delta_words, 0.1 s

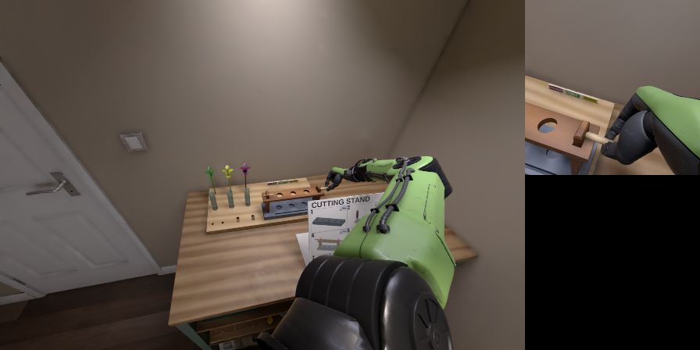R 298 602 630, -35 94 -2, -10 -2 99, 0, tips 15 36 124, 16 55 126, 7 45 63, -10 43 56. Base. Head -49 40. Camera 752, 0 64 76, 100 0 0

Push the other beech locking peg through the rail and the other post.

R left 3 near 1 tipaway 0t502510497i501489496m500500500r500500500 B500500500
